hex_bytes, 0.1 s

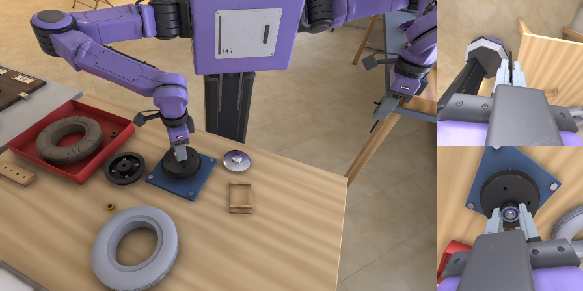R -103 540 474, 1 100 0, 31 0 -95, 31. L 436 410 503, 0 100 0, -43 0 -90, 8. Base. Camera 637, 1 73 68, 100 -2 0

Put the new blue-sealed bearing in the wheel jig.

8018018098017F354EC77800800800800800800FFF800800800
